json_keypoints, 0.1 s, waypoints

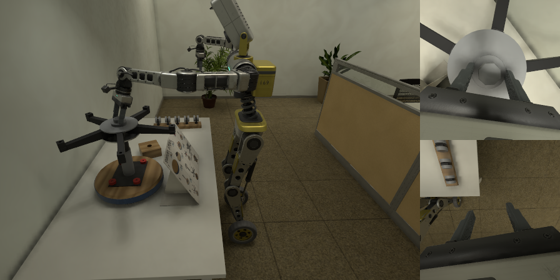R 285 -615 417, 5 -4 -100, 24 -97 5, 62. L 655 282 384, 28 21 -94, 60 -80 1, 62. Base. Camera 256 1263 839, -3 -86 -51, -100 3 1
{"right": {"points": [278.6, -609.7, 537.2, 274.7, -574.8, 415.3, 294.7, -654.7, 419.7]}, "left": {"points": [620.6, 257.3, 496.3, 679.3, 249.5, 384.2, 630.0, 314.7, 383.6]}, "base": [0.0, 0.0, 0.000]}

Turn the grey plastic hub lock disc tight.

{"right": {"points": [311.9, -564.2, 536.6, 313.9, -529.7, 415.5, 338.3, -602.1, 419.5]}, "left": {"points": [620.6, 257.6, 495.7, 679.2, 249.8, 383.6, 629.9, 315.0, 383.1]}, "base": [-0.4, 0.0, 0.000]}
